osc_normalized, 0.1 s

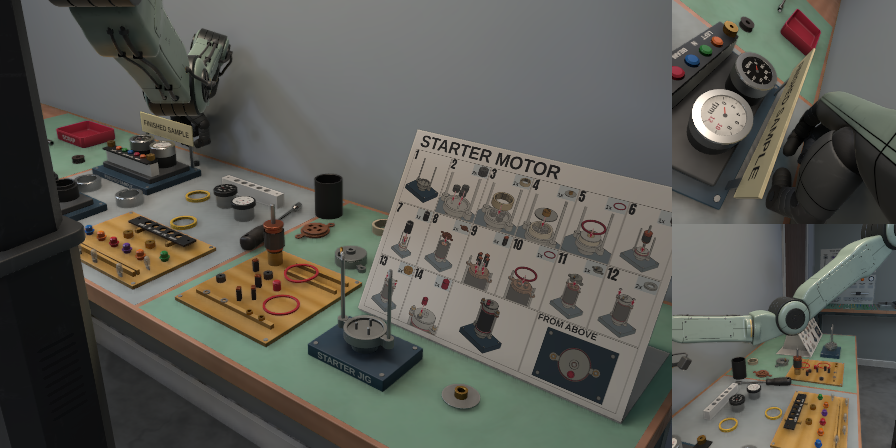R 629 497 44, 5 -15 -99, 14 98 -14, 8, tips 22 37 129, 24 76 130, 8 52 89, -14 49 80. Base. Camera -421 -728 580, 72 55 -42, 61 -80 -1

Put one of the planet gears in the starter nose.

[-0.003, -0.001, -0.050, 0.000, 0.000, 0.000, 0.86, 0.000, 0.000, 0.000, 0.000, 0.000, 0.000, 0.000, 0.000, 0.000, 0.000, 0.000, 0.000, 0.000, 0.000, 0.000]
